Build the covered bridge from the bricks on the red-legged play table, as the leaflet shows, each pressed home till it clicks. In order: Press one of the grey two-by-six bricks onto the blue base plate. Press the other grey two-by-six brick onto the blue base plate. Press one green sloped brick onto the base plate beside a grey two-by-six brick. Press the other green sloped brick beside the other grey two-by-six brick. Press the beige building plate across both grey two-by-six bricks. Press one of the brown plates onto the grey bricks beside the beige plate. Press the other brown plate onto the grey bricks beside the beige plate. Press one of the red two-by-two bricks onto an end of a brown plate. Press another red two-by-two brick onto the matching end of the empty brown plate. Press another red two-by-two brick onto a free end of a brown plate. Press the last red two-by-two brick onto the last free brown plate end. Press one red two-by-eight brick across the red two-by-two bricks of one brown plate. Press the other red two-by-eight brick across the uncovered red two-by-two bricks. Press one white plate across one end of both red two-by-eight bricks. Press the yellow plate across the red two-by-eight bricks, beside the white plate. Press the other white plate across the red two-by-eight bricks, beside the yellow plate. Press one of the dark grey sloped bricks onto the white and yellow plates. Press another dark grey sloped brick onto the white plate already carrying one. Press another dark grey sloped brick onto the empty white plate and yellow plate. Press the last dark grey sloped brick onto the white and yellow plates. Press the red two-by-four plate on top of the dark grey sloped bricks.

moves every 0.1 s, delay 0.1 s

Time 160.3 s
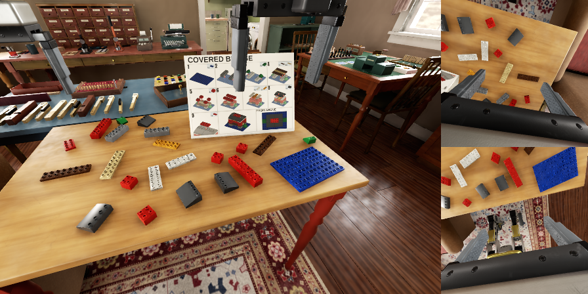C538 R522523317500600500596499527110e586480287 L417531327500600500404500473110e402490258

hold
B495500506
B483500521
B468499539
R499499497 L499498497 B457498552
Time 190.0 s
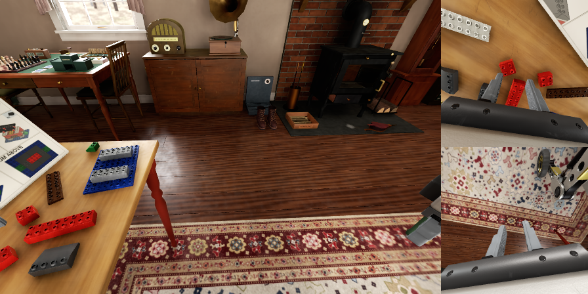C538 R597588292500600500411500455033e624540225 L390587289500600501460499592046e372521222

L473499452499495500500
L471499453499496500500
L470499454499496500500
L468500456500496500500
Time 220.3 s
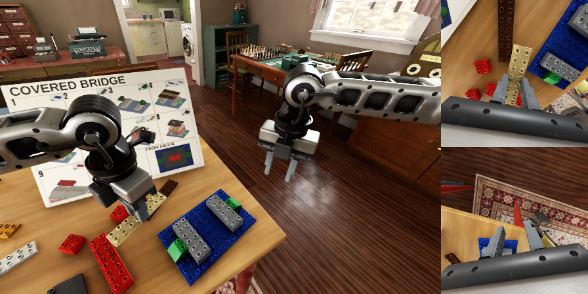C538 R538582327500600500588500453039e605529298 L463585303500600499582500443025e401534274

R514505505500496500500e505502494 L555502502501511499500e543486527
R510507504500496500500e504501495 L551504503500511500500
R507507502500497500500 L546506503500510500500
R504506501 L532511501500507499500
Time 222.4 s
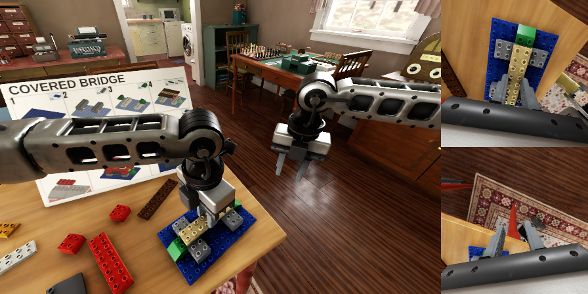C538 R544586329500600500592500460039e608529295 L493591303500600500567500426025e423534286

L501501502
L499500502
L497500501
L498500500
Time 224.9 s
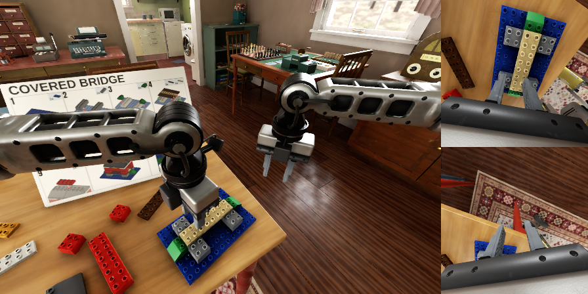C538 R533586329500600500592500460039e600529302 L481586300500600500566500425033e411531281

R475501498 L447499484
R475501498 L447501484
R474501498 L447501484499501501500
R475501498e477497513 L447501484499502501500
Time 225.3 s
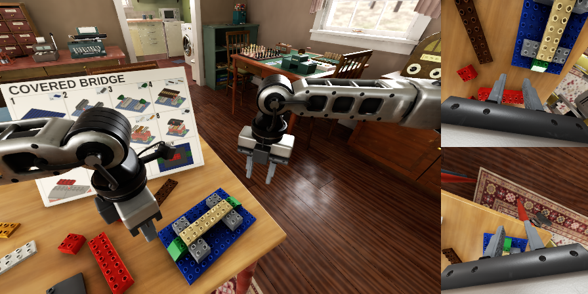C538 R523586328500600500591500460039e594529307 L461586294501600501565500424033e396531270

R475501498e477496512 L447501484
R475501498 L447502484500501500500
R475501498 L447502484500502500500
R475501498 L447501485
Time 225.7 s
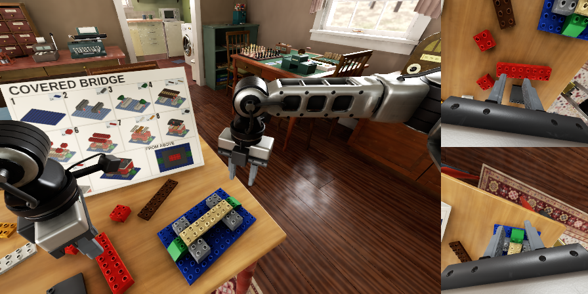C538 R513587327500600500592500460039e584528312 L439587287501600500563500423033e380532250

R475501498 L447500485499501501500
R475501499 L447501485499501501500
R475501498 L447501484500501500500
R475502498 L447501484500502500500
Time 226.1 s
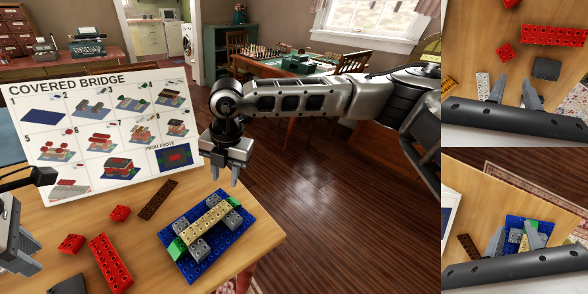C538 R502587327500600500592500460039e574528316 L416587281500600500562500421033e372533227

R475501498 L447501484
R475501499 L447501485
R475501498 L447501485500501501500
R475501498 L447501484500502501500
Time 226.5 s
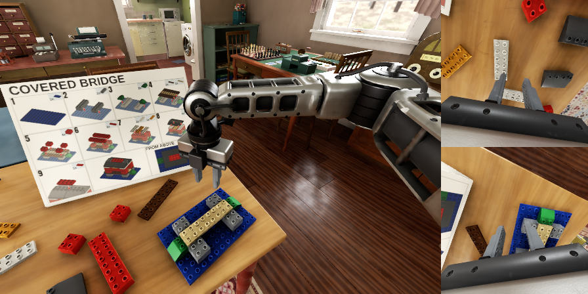C538 R490588326500600500591500460039e561529319 L390588274500600500560500420033e372533204

R475501498 L447501484500502500500
R475501498 L447501485500502500500
R475501498 L447501485
R475502498 L447501484500502501500
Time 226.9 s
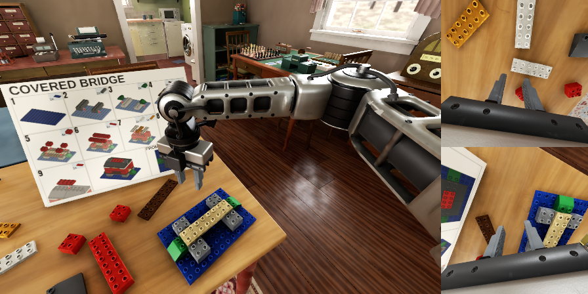C538 R480588325500600500592500460039e553529319 L370588268501600500558500419033e373532196

R475502498 L447501484
R475503499 L448501485
R476504499 L448501485500501500500
R477505498 L447501485500502500500
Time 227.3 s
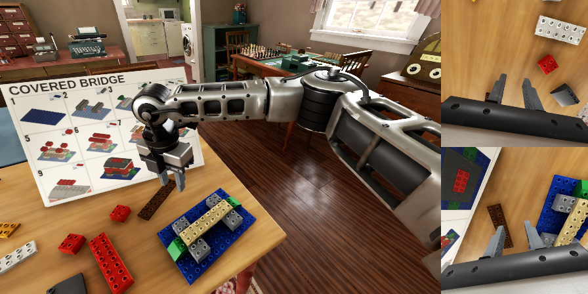C538 R469589325500600500592500460039e543530319 L348589261500600500557500418033e374532194

R480505498 L447501485500502501500
R484506499 L448502485500502501500
R488507500 L451505486
R492508500 L456509487500501501500
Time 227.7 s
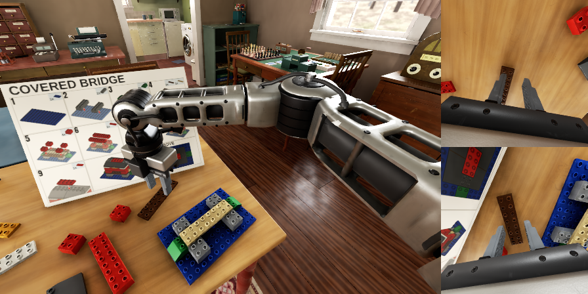C538 R461592324500600500592500460039e533532317 L323590254501600500555500416033e372533202

R495507500 L469511492500501501500
R498505499 L482512496
L492508499
hold
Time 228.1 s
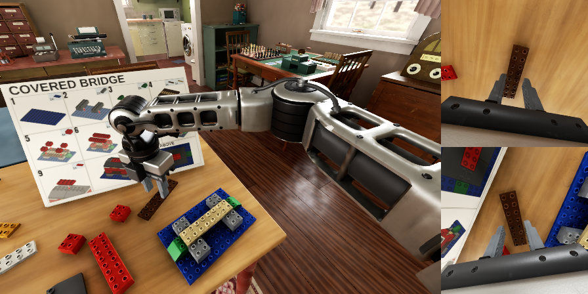C538 R460594324500600500592500460039e531533316 L314594251500600500554500416033e371534208

hold
hold
hold
R500505501 L501506501500501500505
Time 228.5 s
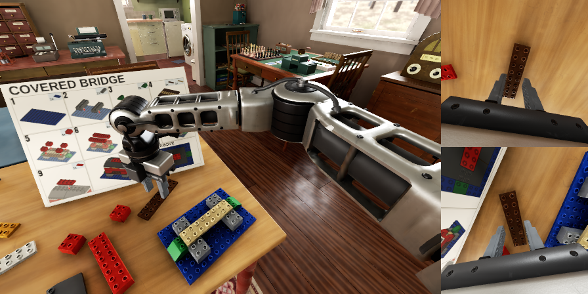C538 R460594324500600500592500460039e532533316 L313594251500600500554500416033e371534208

R500510501 L501511501
R500511500 L501512501
R500508500 L500509500
R500505500
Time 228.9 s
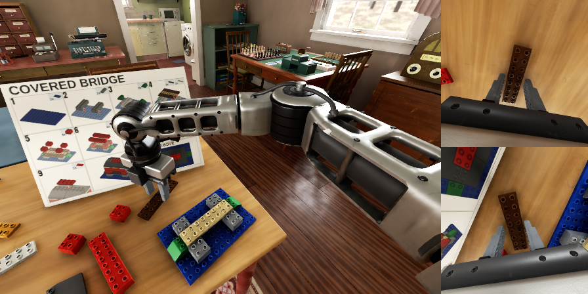C538 R460598324500600500592500460039e531535316 L314598251500600500553500415038e371535209

hold
hold
hold
R500500500500500500462 L500500500500500500462
hold
